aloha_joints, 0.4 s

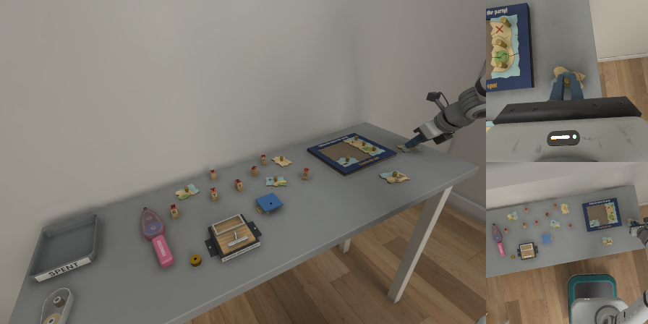R joints 25 39 111 -87 -18 -120, 639 -195 22, 58 7 -81, 12 -99 0, 11. Torso joints 425. Camera 84 527 465, 83 -19 -53, -28 -96 -9
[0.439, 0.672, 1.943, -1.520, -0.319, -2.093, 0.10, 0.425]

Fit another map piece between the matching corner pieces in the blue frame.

[0.437, 0.644, 1.946, -1.593, -0.317, -2.015, 0.00, 0.425]
